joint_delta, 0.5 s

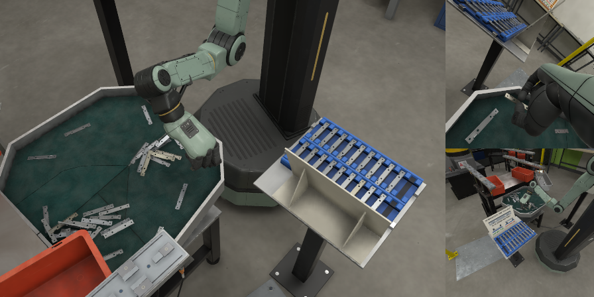R joints -30 10 107 40 -105 -66, 390 332 64, 0 3 -100, -36 93 3, 0, tips 22 43 129, 25 69 131, 8 53 76, -13 51 68. Torso joints 452. Base. Camera 620 923 1010, -26 -52 -81, -89 45 -1

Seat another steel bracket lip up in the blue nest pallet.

R377443657481483655500t501505498i501494497m500500500r500500500 B500500500
